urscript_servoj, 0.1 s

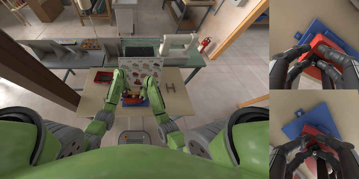R joints -15 -17 45 77 140 126 -1, 447 -77 88, 5 10 -99, -88 47 0, 5, tips 18 -11 146, 18 10 145, -18 13 146, -18 -12 146. L joints -13 -2 38 68 132 139 -93, 473 84 89, -10 -7 -99, 59 -81 0, 13, tips 18 15 146, 18 -14 147, -18 -14 147, -18 14 146. Torso joints 847. Base. Head 0 60. Camera 100 0 827, 50 0 -87, 0 -100 0
servoj([-0.2633, -0.2989, 0.7896, 1.3514, 2.4473, 2.2030, -0.0101]) # right
rq_move(244) # right
set_thumb([0.018, -0.011, 0.146]) # right
set_index([0.018, 0.010, 0.145]) # right
set_middle([-0.018, 0.013, 0.146]) # right
set_ring([-0.018, -0.012, 0.146]) # right
servoj([-0.2281, -0.0343, 0.6612, 1.1889, 2.3071, 2.4277, -1.6156]) # left
rq_move(230) # left
set_thumb([0.018, 0.015, 0.146]) # left
set_index([0.018, -0.014, 0.147]) # left
set_middle([-0.018, -0.014, 0.147]) # left
set_ring([-0.018, 0.014, 0.146]) # left
set_torso([0.847])
set_base([0.000, 0.000, 0.0000])
set_head([0.0008, 1.0494])

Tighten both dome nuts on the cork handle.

servoj([-0.2405, -0.2717, 0.8459, 1.2484, 2.4495, 2.2381, -0.4504]) # right
rq_move(227) # right
set_thumb([0.018, -0.015, 0.146]) # right
set_index([0.018, 0.015, 0.147]) # right
set_middle([-0.018, 0.018, 0.148]) # right
set_ring([-0.018, -0.018, 0.147]) # right
servoj([-0.2044, -0.0693, 0.6082, 1.3156, 2.3362, 2.4230, -1.2079]) # left
rq_move(222) # left
set_thumb([0.018, 0.016, 0.146]) # left
set_index([0.018, -0.016, 0.147]) # left
set_middle([-0.018, -0.017, 0.146]) # left
set_ring([-0.018, 0.015, 0.147]) # left
set_head([0.0011, 1.0471])
